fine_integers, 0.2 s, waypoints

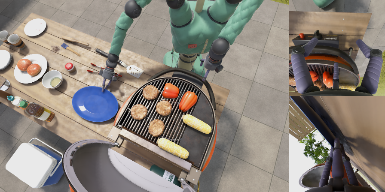R 477 -712 35, 78 -38 -49, -44 22 -87, 12. L 494 -30 234, 0 0 -100, 0 100 0, 102. Camera 1007 -348 1175, -38 -6 -92, 3 100 -7
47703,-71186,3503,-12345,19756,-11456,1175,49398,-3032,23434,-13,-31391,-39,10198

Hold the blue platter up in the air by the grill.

47867,-71352,7573,-12092,19268,-12013,11,49361,-2985,23457,-3,-31403,-12,10200
